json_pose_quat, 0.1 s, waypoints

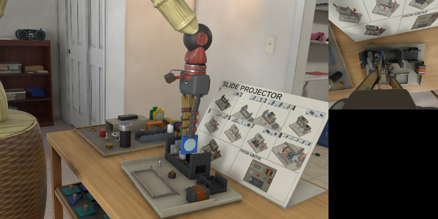R 549 -293 136, -1 1 -100, -26 -97 -1, 7. Base. Camera -126 -936 435, 64 73 -24, 76 -65 5
{"arm": {"position": [0.549, -0.293, 0.136], "rotation": [0.006, -0.992, 0.129, 0.005], "gripper": 0.007}, "base": [0.000, 0.000, 0.000]}

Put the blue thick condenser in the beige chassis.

{"arm": {"position": [0.550, -0.292, 0.131], "rotation": [0.004, -0.992, 0.129, 0.004], "gripper": 0.000}, "base": [0.001, 0.001, 0.000]}
